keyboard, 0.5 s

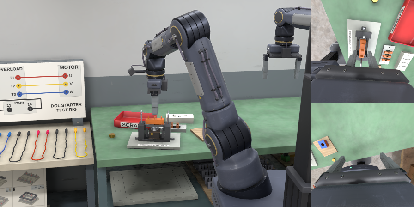R 488 339 1524, 0 100 0, 100 0 3, 110. L 1 447 1423, 0 100 0, 8 0 100, 33. Base. Camera 577, 0 29 96, 100 0 0

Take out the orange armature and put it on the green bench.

L> f37
